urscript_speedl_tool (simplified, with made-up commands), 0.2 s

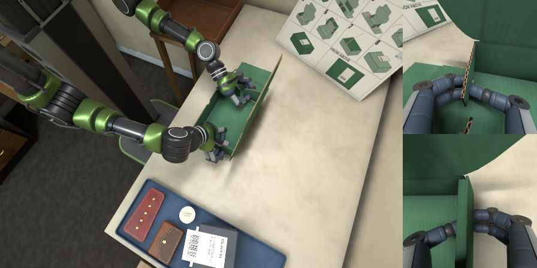R 18 689 211, 44 89 -10, -40 10 -91, 6, tips 0 -11 125, 12 12 130, -12 11 128. L 137 685 417, 81 54 -22, -32 10 -94, 0, tips 0 5 124, 12 -8 131, -12 -9 129. Base. Camera 706, -8 93 37, 100 9 0

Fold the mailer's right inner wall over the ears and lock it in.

right: speedl(in_tool([0.007, 0.007, -0.004, -0.33, 0.57, -0.02]), a=5)
right: rq_move(254)
right: set_thumb([0.000, 0.000, 0.000])
right: set_index([0.000, -0.006, 0.000])
right: set_middle([0.000, -0.006, -0.002])
left: speedl(in_tool([0.000, -0.002, -0.001, 0.00, 0.00, 0.00]), a=5)
left: rq_move(254)
left: set_thumb([0.000, 0.000, 0.000])
left: set_index([0.000, 0.000, 0.000])
left: set_middle([0.000, 0.000, 0.000])
set_base([0.000, 0.000, 0.00])
